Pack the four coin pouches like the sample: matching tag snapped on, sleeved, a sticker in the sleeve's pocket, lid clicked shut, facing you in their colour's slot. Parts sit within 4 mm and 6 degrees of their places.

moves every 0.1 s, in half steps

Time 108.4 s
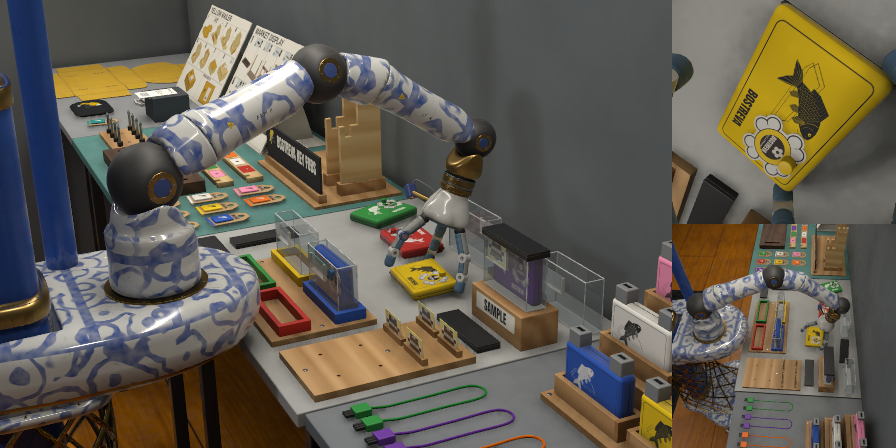C521 R531686682464593488588538529136t500427648i568538647m432538647e486592663

R487466494
R479458492
R471456491
R463458489
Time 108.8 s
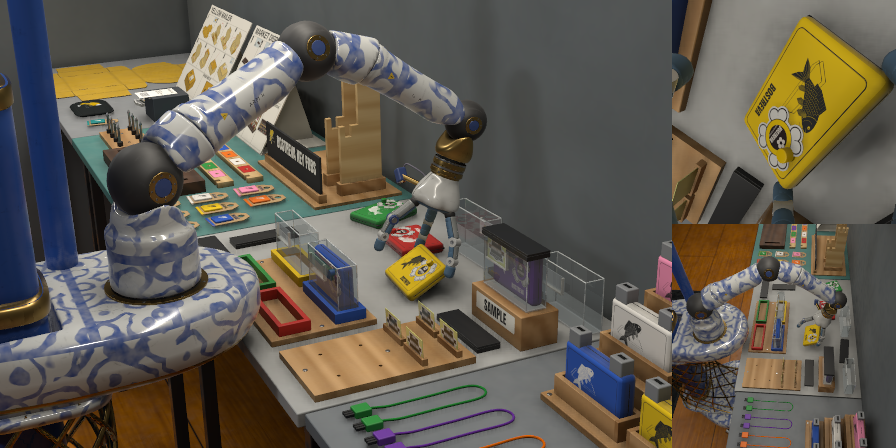C521 R526679681464593488588538529136t500427648i567537647m432538647e482583662

R458462486
R454470484
R454478486
R460486487
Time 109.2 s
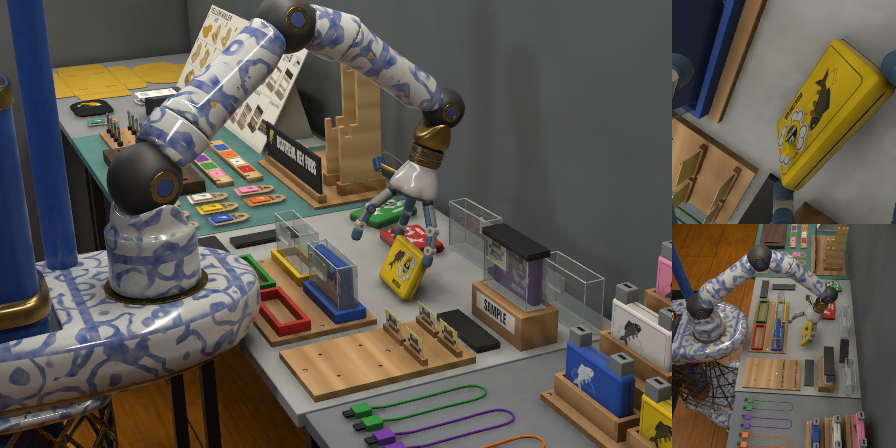C521 R516672677465593488588537529135t500427648i567538647m433538647e474571660

R469492490
R483496495
hold
hold
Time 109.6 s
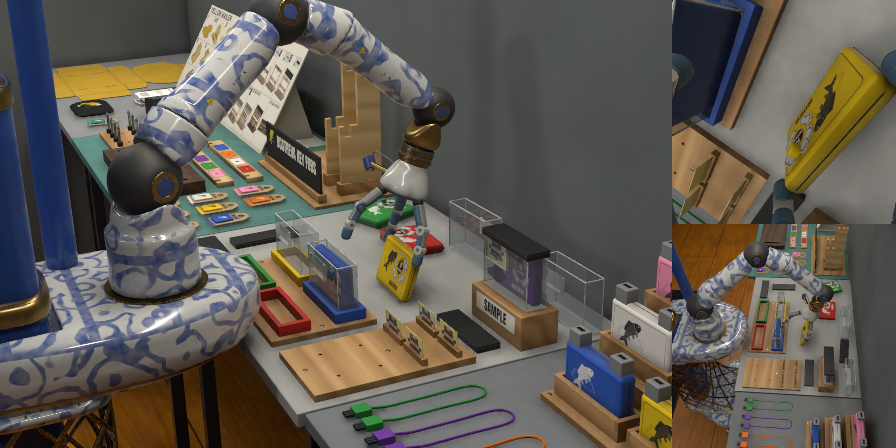C521 R512671676464593488588538529135t500427648i567538647m433538647e472567659

hold
hold
hold
hold
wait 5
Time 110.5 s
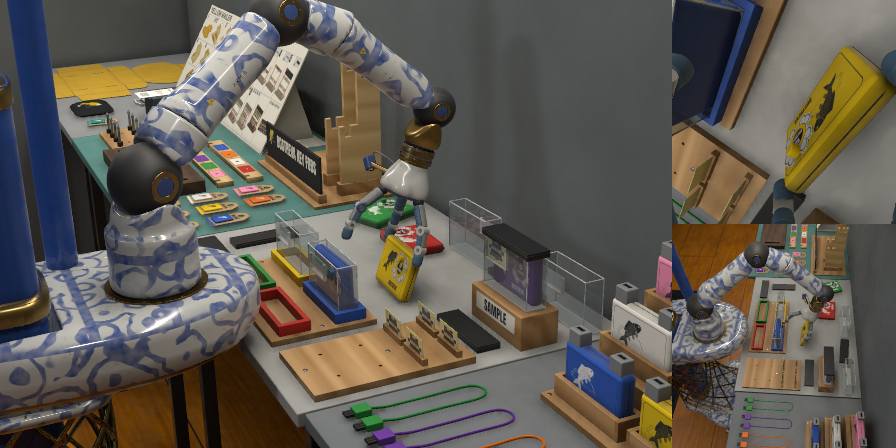C521 R512671676464593488588538529135t500427648i567538647m433538647e472568659

R500496500
R500492500
R500484500
R498476500
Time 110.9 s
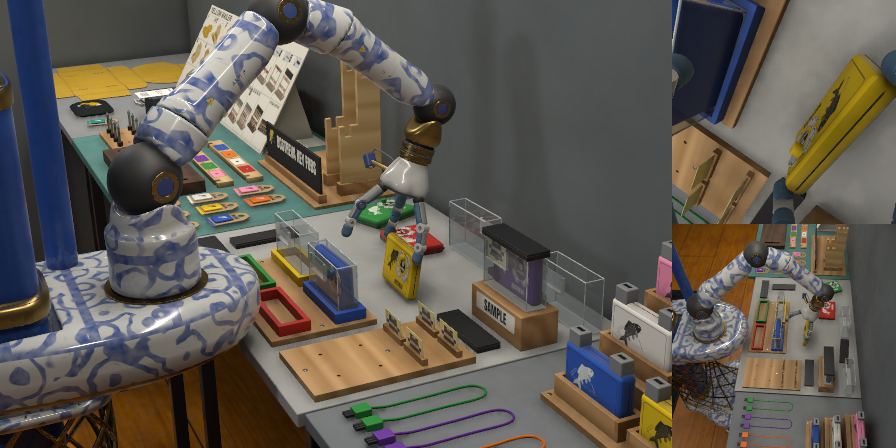C521 R512669676464593488588538529135t500427648i567538647m433538647e471567659

R491462503500500498500
R483446505503500496500
R463436512503500494500
R444430520506498491500e430440482
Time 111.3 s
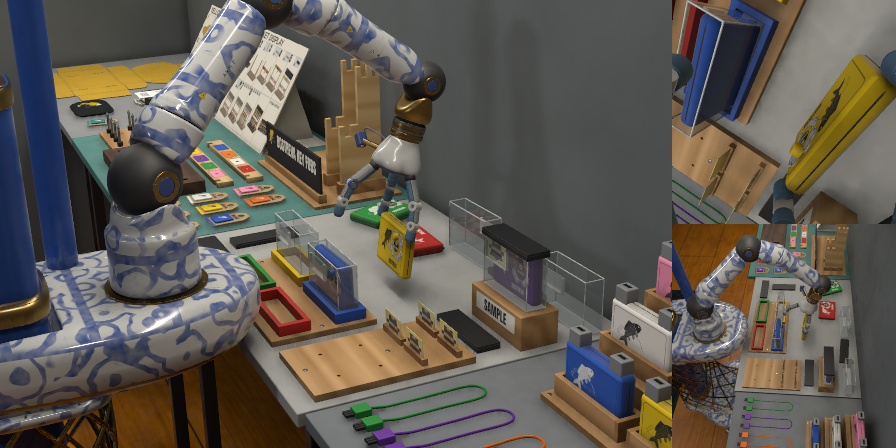C521 R508658678467594490589535530135t500427648i567538647m433538648e464559656

R422426529506498487500
R405428534509498485500
R394438536509498485500
R392448538509498485500
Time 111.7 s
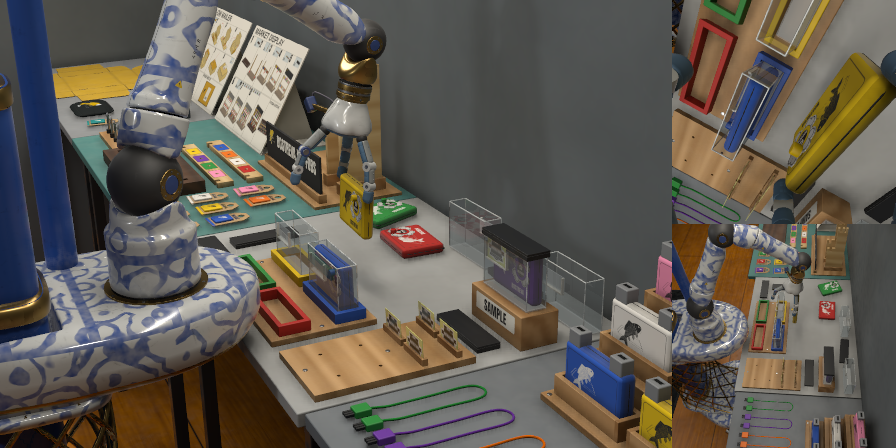C521 R488643685478598496592522533135t500427648i567538647m433538648e443544646

R398464537509498485500
R409478533509498485500
R426496526508498489500
R444510518505500493500
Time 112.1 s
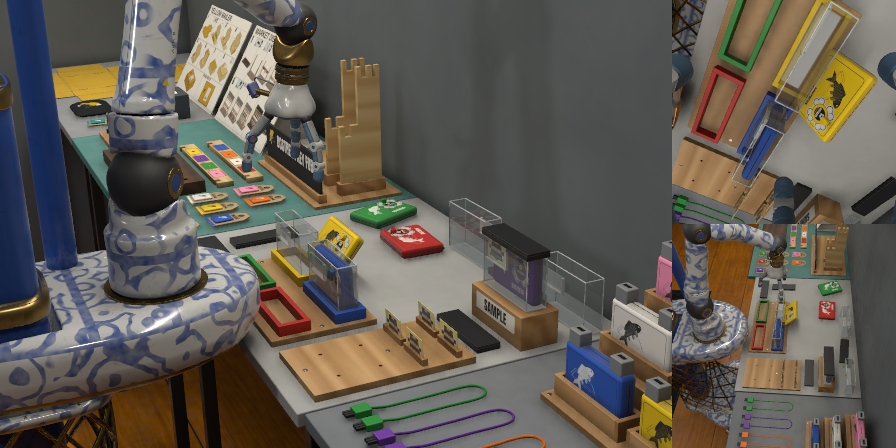C521 R468638692490599502593509535132t500427648i565537648m435537648e431538634

R467516512503500496500t500502499i498499499m501500499
R484518507502500498500t500507499i493496499m506497499
R494512501t500508499i492496499m507496499
R498504500t500501499i497499499m507496499
